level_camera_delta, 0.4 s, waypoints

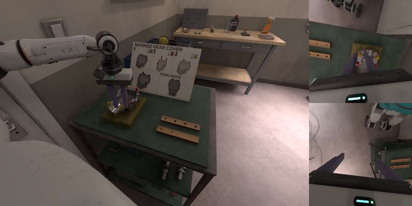R 404 186 41, 0 100 0, -83 0 56, 128. L -150 371 420, 0 100 0, -100 0 4, 32. Base. Head 34 41. Camera 1358, 0 65 76, 100 0 0

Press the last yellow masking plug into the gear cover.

R500500500 L531438479500500500541 B500500500
